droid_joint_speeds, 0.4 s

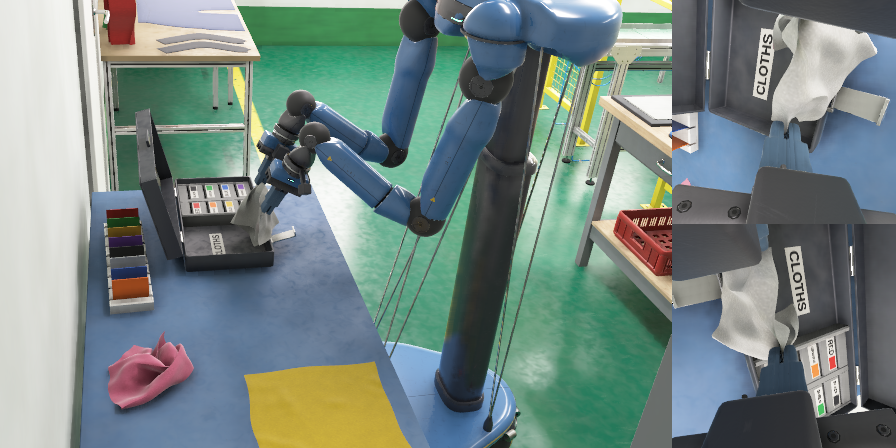R joints -11 1 126 2 -99 -80, 494 -125 158, 45 12 -89, 89 0 45, 2. L joints -33 7 115 -8 -95 -61, 493 -13 142, 45 -12 -88, -89 -1 -46, 3. Torso joints 695. Base. Camera 792 1691 1102, -23 -83 -50, -97 23 8

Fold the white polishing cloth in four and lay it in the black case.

[0.04, 0.16, -0.34, 0.06, 0.06, -0.02, 0.96, 0.14, 0.14, -0.31, 0.13, 0.07, -0.09, 0.96, 0.000, 0.000, 0.000, 0.000]
